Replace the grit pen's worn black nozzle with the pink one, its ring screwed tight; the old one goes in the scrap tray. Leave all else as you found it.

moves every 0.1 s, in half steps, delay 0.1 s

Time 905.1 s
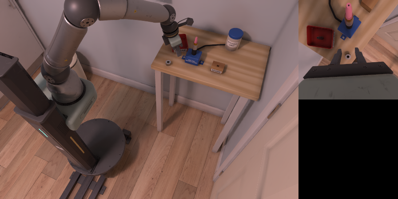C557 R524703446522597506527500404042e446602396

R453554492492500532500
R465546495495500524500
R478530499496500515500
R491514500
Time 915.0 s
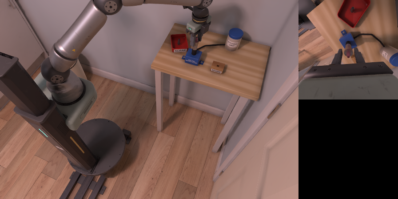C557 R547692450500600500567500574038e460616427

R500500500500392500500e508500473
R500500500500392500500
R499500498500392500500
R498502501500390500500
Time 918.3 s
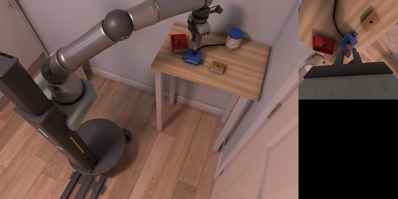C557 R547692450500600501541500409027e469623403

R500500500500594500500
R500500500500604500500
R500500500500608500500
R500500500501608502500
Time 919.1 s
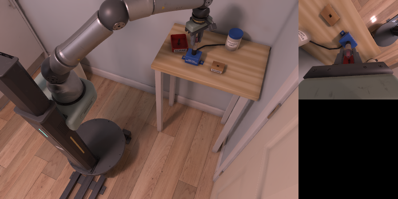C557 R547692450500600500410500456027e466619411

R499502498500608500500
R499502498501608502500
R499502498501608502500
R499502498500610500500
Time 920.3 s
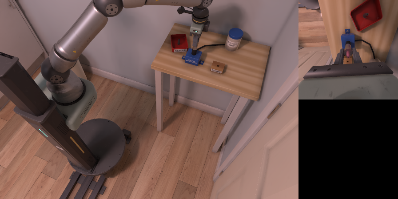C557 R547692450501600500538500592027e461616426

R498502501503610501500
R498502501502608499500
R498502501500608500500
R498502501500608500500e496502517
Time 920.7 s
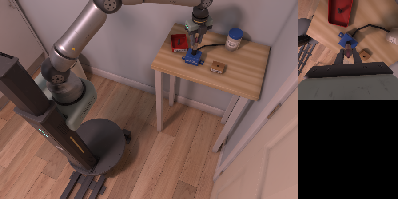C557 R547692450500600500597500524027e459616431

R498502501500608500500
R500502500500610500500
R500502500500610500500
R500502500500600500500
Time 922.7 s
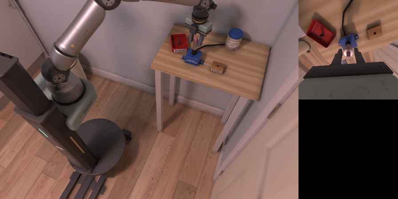C557 R547692450500600500581500441038e458617436

R500500500500392500500e507494471
R499500498500392500500
R501500497500392500500
R501500502500392500500
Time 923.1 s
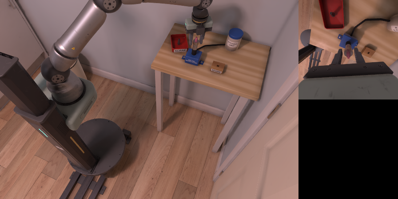C557 R546692449500600500598500520038e460616430

R500500500500392500500
R500500500500390500500
R500500500500390500500
R500500500500392500500
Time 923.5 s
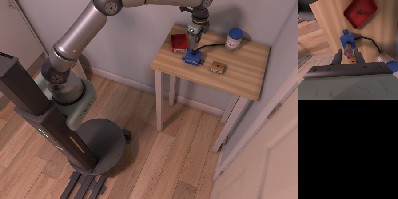C557 R547692450500600500550500587038e461616426

R500500500500392500500
R500500500500392500500
R500500500500392500500e508504473
R500500500500390500500
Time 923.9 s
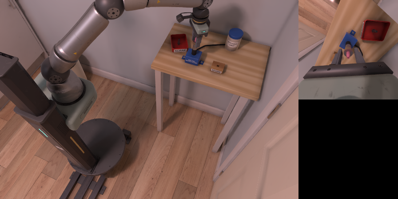C557 R547692450500600500470500595038e462616421

R500500500499392498500
R500500500499392498500
R500498500500392500500
R500500500500392500500
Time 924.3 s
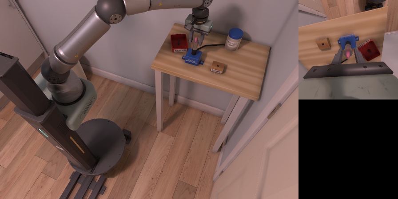C557 R546692450500600500409500541038e464617416

R498500501500390500500
R500500500500390500500
R502502499500392500500e510510474
R500500500499392498500
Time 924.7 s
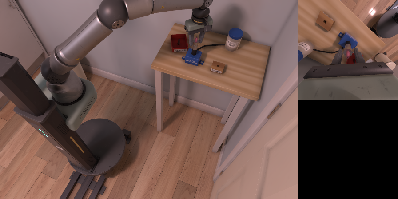C557 R547692450500600500409500459038e466619412

R499500498499392498500
R500500500500392500500
R500500500500392500500
R500500500500394500500
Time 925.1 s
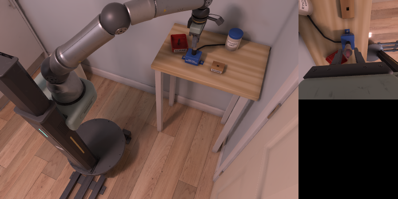C557 R546692450500600500469500405038e468621407

R500500500500408500500
R500500500500428500500
R500500500500458500500e506510489
R500500500
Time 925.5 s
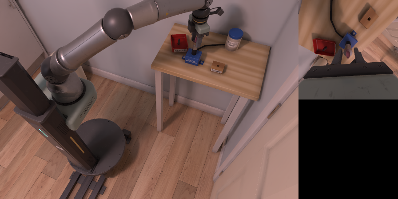C557 R547692450500600500537500407038e469623404

hold
hold
hold
hold
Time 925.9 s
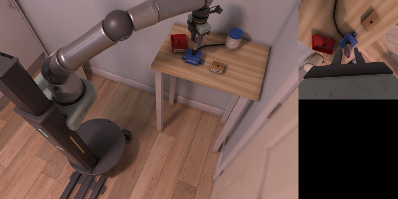C557 R546692450500600500543500409038e470624403

R500500500500500500462
hold
hold
hold
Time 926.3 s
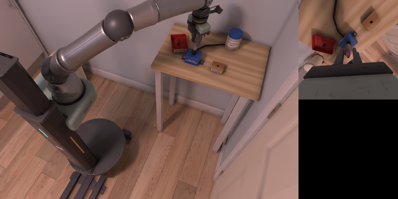C557 R547692450500600500542500409027e470624403

R500500500500516500500
R500500500500544500500
R500500500500572500500
R500500500500594500500
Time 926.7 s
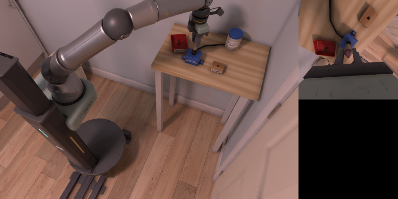C557 R546692450500600500520500402027e469623404

R500500500500606500500
R500500500500608500500
R500500500500608500500
R499500498500608500500
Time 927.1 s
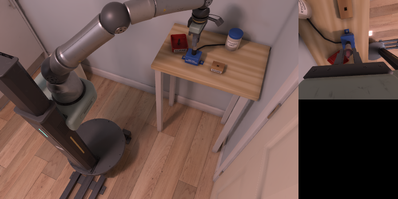C557 R547692450500600500453500412027e467620408

R499500498500608500500e493494514
R499500498500610500500
R499500498500610500500
R499500498500610500500
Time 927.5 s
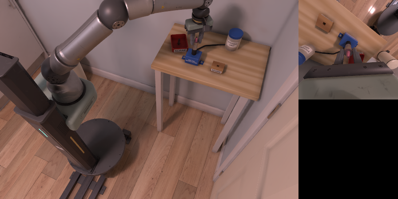C557 R547692450500600500401500487027e465619412

R499500498500608500500
R499500498500608500500
R499500498500608500500
R497500499500608500500
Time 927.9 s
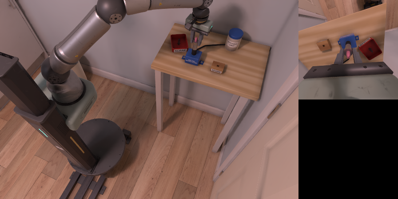C557 R547692450500600500424500565027e464617417

R497500499500610500500
R497500499501610502500
R497500499501608502500e496498515
R497500499500608500500
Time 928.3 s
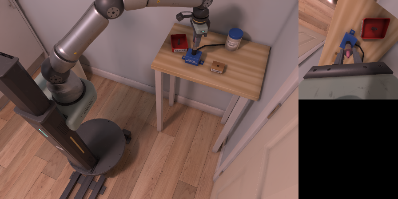C557 R547692450500600500497500600027e462616423

R497500499500608500500
R498500501501608502500
R498500501503608501500
R498500501502610499500
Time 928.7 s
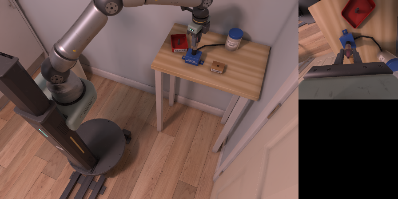C557 R547692450500600500572500569027e461616427

R498500501500610500500
R498500501500608500500
R498500501500608500500e496502515
R498500501500608500500
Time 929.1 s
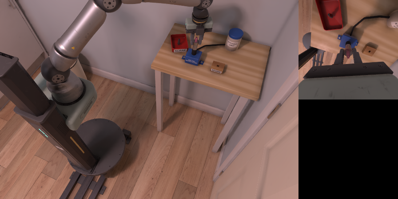C557 R547692449500600500600500493027e459617432

R498500501500608500500
R500500500500610500500
R500500500500600500500
R500500500500584500500
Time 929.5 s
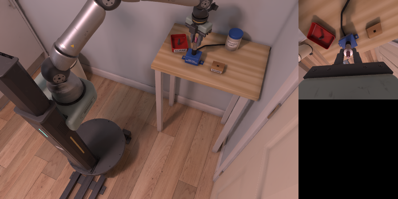C557 R547692450500600500562500422027e458618436

R500500500500558500500
R500500500500528500500
hold
hold
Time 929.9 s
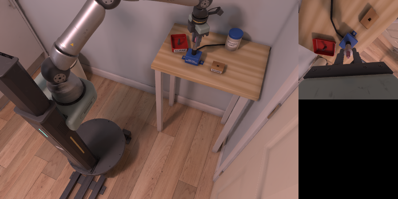C557 R547692450500600500532500405027e458619439

R500500500500502500533
hold
hold
hold
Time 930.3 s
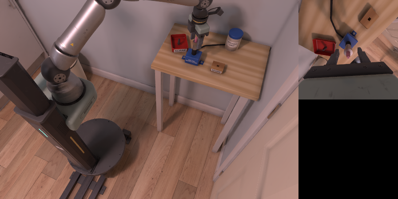C557 R547692450500600500532500405060e458619439

R500496500
R500478500
R497458499501498497500
R490444498504496485500
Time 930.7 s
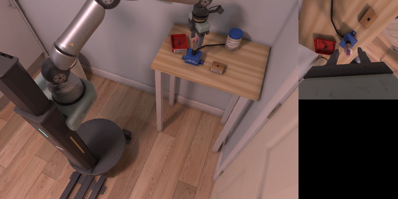C557 R547689450500600500532500405060e457618439

R482438495506492473500
R473440492508492468500
R470450491507492466500
R467456490506490465500
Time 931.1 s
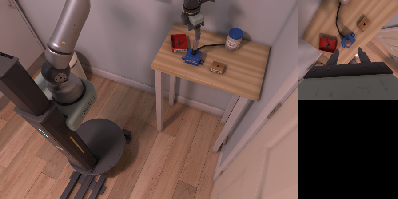C557 R542676448520598506536498407060e444605435

R463458490506490465500
R460460489507492466500
R458460488505492467500
R460468489503494472500
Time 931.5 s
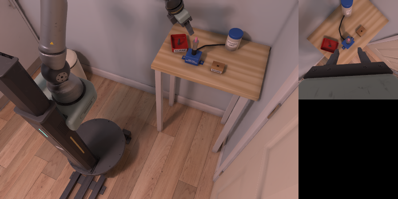C557 R534667446545588513542492409060e424592426

R466480491503496481500
R481492495500498491500
hold
hold
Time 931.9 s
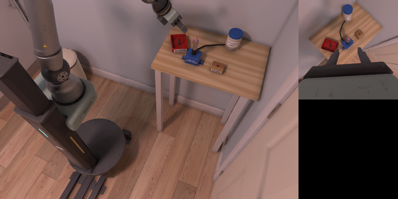C557 R527663444555582516543488411060e411587417

hold
hold
hold
hold
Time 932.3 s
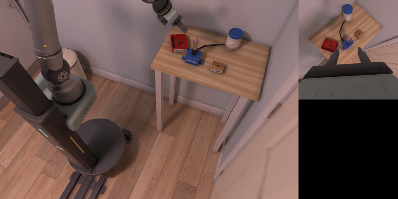C557 R528663444555582515543488410060e411587417

hold
hold
hold
hold
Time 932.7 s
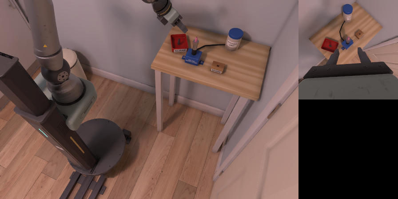C557 R528663444555582515543488410060e411587417

done
